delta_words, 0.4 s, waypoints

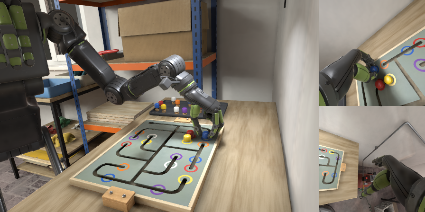R -235 17 369, 0 100 0, 63 0 -78, 96, tips 15 -12 123, 21 106 124, 4 106 125, -13 107 122, -28 104 102. L 118 292 608, -1 100 0, -91 -1 41, 16, tips 15 -30 124, 23 -60 125, 6 -62 125, -10 -43 55, -22 -42 51. Base. Camera 329, -2 31 95, 100 8 0

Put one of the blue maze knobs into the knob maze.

R right 0 L left 7 up 31 away 40 open 23t500510500i500486500m500487500r500502504l500501503 B500499500
